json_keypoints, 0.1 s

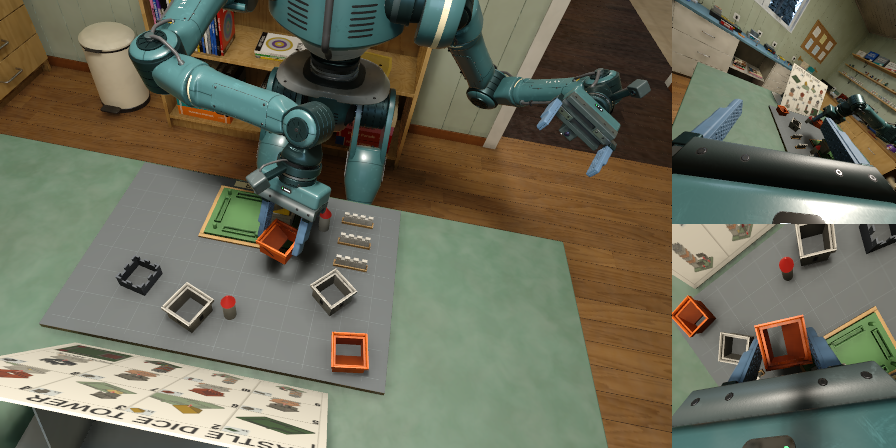R 542 5 919, 33 -11 -94, -34 -94 -1, 59. L 324 469 1057, 89 -45 -7, -40 -84 36, 110. Base. Camera 982 109 1520, -64 -2 -77, -16 98 10
{"right": {"points": [502.2, 18.1, 1031.0, 555.7, 41.8, 918.9, 528.6, -32.7, 918.3]}, "left": {"points": [216.7, 522.8, 1065.4, 297.7, 413.9, 1080.2, 349.5, 523.8, 1033.9]}, "base": [0.0, 0.0, 0.000]}

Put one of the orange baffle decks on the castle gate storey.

{"right": {"points": [448.6, 5.6, 1048.0, 497.6, 33.6, 935.9, 482.4, -38.2, 935.3]}, "left": {"points": [216.7, 522.8, 1065.4, 297.8, 414.0, 1080.2, 349.5, 523.9, 1033.8]}, "base": [-0.1, -0.2, 0.000]}
